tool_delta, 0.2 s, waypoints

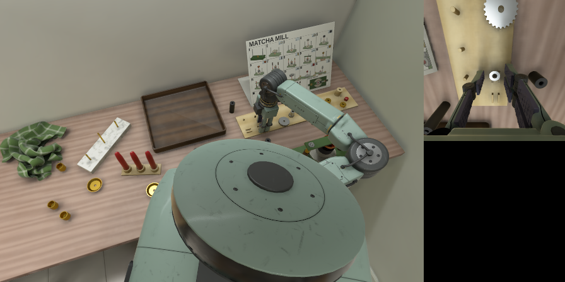R 200 910 615, 0 100 0, 31 0 -95, 37. Base. Camera 941, -1 86 51, 100 1 0

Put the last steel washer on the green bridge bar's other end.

R500500500500501499478 B500500500
